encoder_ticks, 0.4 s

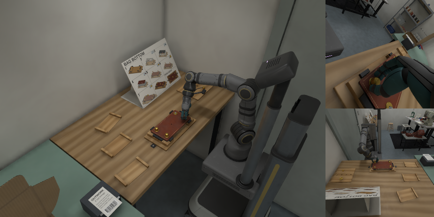R joints -52 -1 -51 108 34 84 -111, 358 99 58, 0 -1 -100, -25 97 -1, 20, tips 13 23 105, 20 56 106, 5 56 106. Torso joints 342. Base. Camera -179 1008 1006, 46 -60 -65, -79 -62 1
1457,2032,1466,3276,2439,3005,787,20,13,23,105,20,56,106,5,56,106,342,0,0,2048

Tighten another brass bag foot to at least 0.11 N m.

1512,2243,1515,3094,2403,3285,349,21,13,23,105,20,56,105,5,56,106,342,0,0,2048
